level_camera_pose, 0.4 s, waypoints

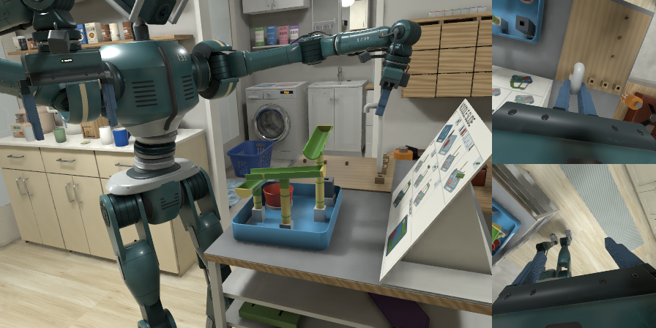R -297 105 609, 0 100 0, -77 0 -64, 110. L 364 198 1015, -24 97 10, 37 0 93, 15. Base. Camera 423, -2 31 95, 100 8 0
R426526402500600500423500436110 L591550504476597510537500593015 B500500500

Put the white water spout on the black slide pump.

L577544495474597498490500599000
